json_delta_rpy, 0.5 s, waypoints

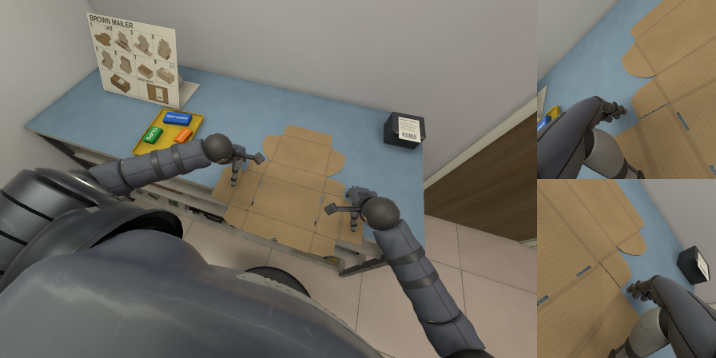R 450 -103 830, -3 -16 -99, 94 32 -8, 96, tips 15 -12 123, 21 106 124, 4 104 126, -13 107 122, -28 104 102. L 415 297 847, -17 1 -99, -96 -25 16, 96, tips 15 12 123, 22 -105 125, 4 -106 125, -13 -107 122, -28 -104 102. Base. Head 26 60. Camera 110 29 1464, 45 22 -87, 44 -90 0

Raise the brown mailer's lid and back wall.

{"right": {"position": {"x": -23.8, "y": 20.5, "z": 6.9}, "rotation": {"roll": 0.7, "pitch": 1.3, "yaw": 3.2}, "thumb": {"thumb_x": -0.1, "thumb_y": 0.2, "thumb_z": 0.1}, "index": {"index_x": 0.1, "index_y": -0.4, "index_z": 0.1}, "middle": {"middle_x": 0.0, "middle_y": 1.9, "middle_z": -0.8}, "ring": {"ring_x": 0.0, "ring_y": -0.1, "ring_z": 0.0}}, "left": {"position": {"x": 28.2, "y": 8.7, "z": 16.7}, "rotation": {"roll": -17.7, "pitch": 6.7, "yaw": 8.5}, "thumb": {"thumb_x": 0.0, "thumb_y": -0.3, "thumb_z": 0.1}, "index": {"index_x": -0.4, "index_y": -1.0, "index_z": -0.4}, "middle": {"middle_x": -0.1, "middle_y": -0.8, "middle_z": -0.3}}}
